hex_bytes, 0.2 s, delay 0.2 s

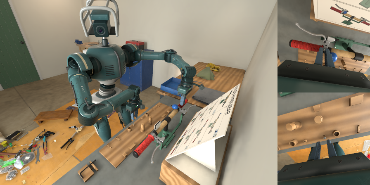R -29 573 671, -1 100 0, -64 0 -77, 22. L 283 458 677, -1 100 0, -64 0 -77, 8. Base. Camera 656, 0 49 87, 100 0 0

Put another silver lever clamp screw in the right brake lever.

800800800800800800CD4800800800800800800FFF800800800
